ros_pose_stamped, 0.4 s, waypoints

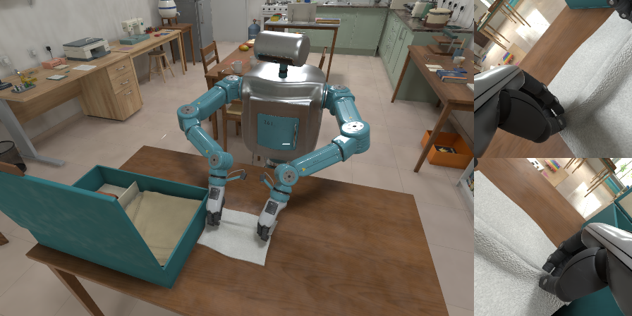R 665 -113 841, 0 0 -100, 100 0 0, 3, tips 16 40 123, 21 58 124, 5 58 124. L 668 69 839, 0 0 -100, -98 21 0, 2, tips 16 -42 122, 21 -58 124, 5 -59 124. Base. Camera 1229 165 1592, -75 -26 -60, -31 95 -2
right_pose: {position: {x: 0.6653, y: -0.1133, z: 0.8405}, orientation: {x: 0.707, y: 0.707, z: -0.001, w: 0.001}}
right_gripper: {position: 0.0033}
right_thumb: {thumb_x: 0.0159, thumb_y: 0.0398, thumb_z: 0.1230}
right_index: {index_x: 0.0211, index_y: 0.0582, index_z: 0.1244}
right_middle: {middle_x: 0.0045, middle_y: 0.0580, middle_z: 0.1242}
left_pose: {position: {x: 0.6681, y: 0.0688, z: 0.8392}, orientation: {x: 0.628, y: -0.779, z: -0.002, w: 0.001}}
left_gripper: {position: 0.0017}
left_thumb: {thumb_x: 0.0164, thumb_y: -0.0420, thumb_z: 0.1224}
left_index: {index_x: 0.0215, index_y: -0.0583, index_z: 0.1245}
left_middle: {middle_x: 0.0046, middle_y: -0.0591, middle_z: 0.1241}
base: {forward: 0.0000, left: 0.0000, turn_left: 0.000}

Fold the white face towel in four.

right_pose: {position: {x: 0.6659, y: -0.1108, z: 0.8690}, orientation: {x: 0.707, y: 0.707, z: -0.002, w: 0.001}}
right_gripper: {position: 0.0000}
right_thumb: {thumb_x: 0.0178, thumb_y: 0.0555, thumb_z: 0.1168}
right_index: {index_x: 0.0203, index_y: 0.0467, index_z: 0.1201}
right_middle: {middle_x: 0.0040, middle_y: 0.0535, middle_z: 0.1221}
left_pose: {position: {x: 0.6685, y: 0.0720, z: 0.8673}, orientation: {x: 0.629, y: -0.778, z: -0.003, w: 0.001}}
left_gripper: {position: 0.0000}
left_thumb: {thumb_x: 0.0171, thumb_y: -0.0564, thumb_z: 0.1164}
left_index: {index_x: 0.0205, index_y: -0.0465, index_z: 0.1206}
left_middle: {middle_x: 0.0047, middle_y: -0.0556, middle_z: 0.1225}
base: {forward: 0.0001, left: -0.0002, turn_left: 0.000}
